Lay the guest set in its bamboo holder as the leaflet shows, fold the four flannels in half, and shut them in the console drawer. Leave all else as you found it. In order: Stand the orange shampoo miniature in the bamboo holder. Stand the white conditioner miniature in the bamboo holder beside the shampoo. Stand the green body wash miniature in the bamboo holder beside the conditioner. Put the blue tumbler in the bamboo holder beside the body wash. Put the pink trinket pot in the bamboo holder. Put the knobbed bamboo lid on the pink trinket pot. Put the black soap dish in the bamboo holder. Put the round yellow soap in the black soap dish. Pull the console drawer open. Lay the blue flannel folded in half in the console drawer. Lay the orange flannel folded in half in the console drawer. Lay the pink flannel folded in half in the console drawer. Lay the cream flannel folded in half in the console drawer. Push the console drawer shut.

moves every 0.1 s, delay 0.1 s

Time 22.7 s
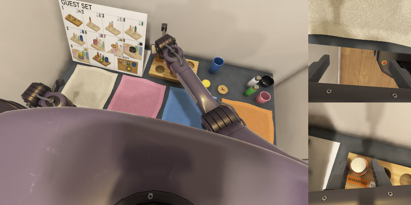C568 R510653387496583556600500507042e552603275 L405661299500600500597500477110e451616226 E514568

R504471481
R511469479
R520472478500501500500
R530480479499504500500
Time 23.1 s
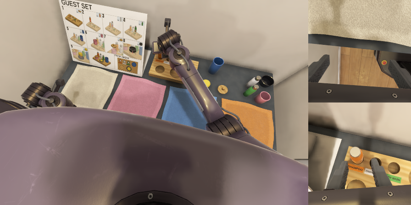C568 R513641379496583556600500507042e556608269 L405661299500600500597500477110e451616226 E514568

R538489482498506500503
R542493484498507500500
R542495484498507501504
R542496484498507501500
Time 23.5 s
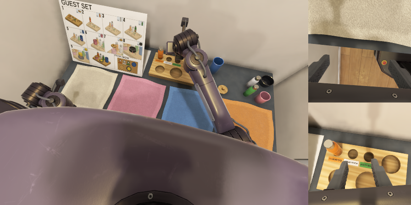C568 R530636371500584554600501498042e563612261 L405661299500600500597500477110e451616226 E514568

R542497485498507500506
R542497485498507500500
R542497485497507500500
R543497485497507500500
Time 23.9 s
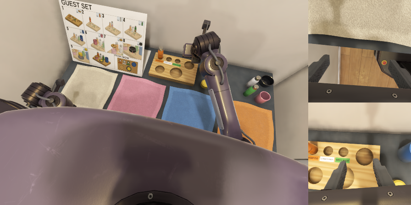C568 R549635365505586551599501488048e566615254 L405661299500600500597500477110e451616226 E514568

R543498484498507500503
R542498484498507500500
R542498485498507500500
R542499485498507500500
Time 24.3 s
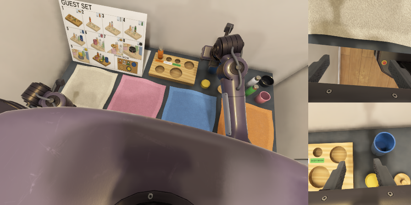C568 R568634359510588547597501477051e568617249 L405661300500600500597500477110e451616226 E514568

R542500484498507500500
R542500484498507500500
R542499484498507500500
R541499484498507500500
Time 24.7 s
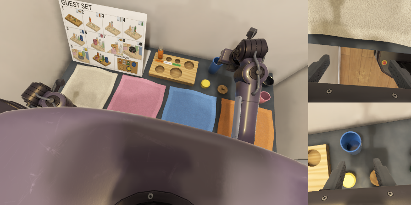C568 R587634352515589543594500467051e568618245 L405661300500600500597500477110e451616226 E514568

R541500485498507500500
R541501485499505500500
R541503485499503500500
R540508486
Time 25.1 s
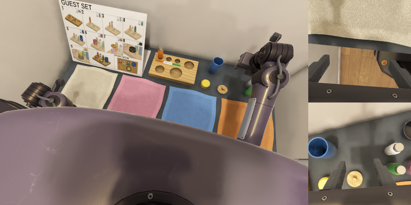C568 R605635346518590539591500459051e568618245 L405661300500600500597500477110e451616226 E514568

R538513488
R533518490
R528521492
R522518494
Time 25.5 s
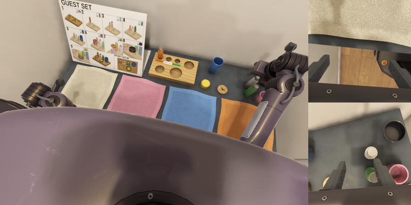C568 R621642342518591539591500458051e567618246 L405661300500600500597500477110e451616226 E514568

R515513496
R507507498
hold
hold
